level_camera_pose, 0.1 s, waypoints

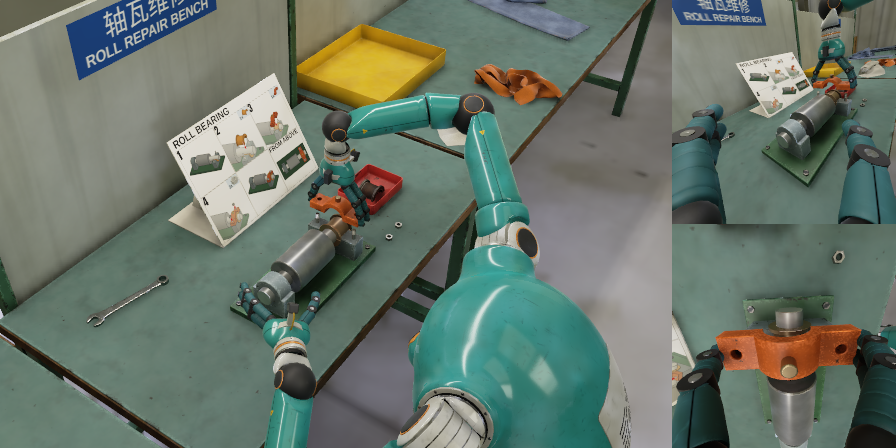R 18 1129 1400, 0 100 1, 83 1 -56, 126, tips 0 -72 146, 12 80 142, -12 81 142. L -95 1063 1035, -18 7 98, 96 23 15, 126, tips 0 75 145, 12 -74 147, -12 -74 147. Base. Camera 1258, 1 65 76, 100 -2 0
R505782600500600501583501444126t500500500i500500500m500500500 L476766509482507598596523515126t500500500i500500500m500500500 B500500500

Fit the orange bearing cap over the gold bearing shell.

R504782596500600501583501444120t500532505i500474508m500476507 B500500499
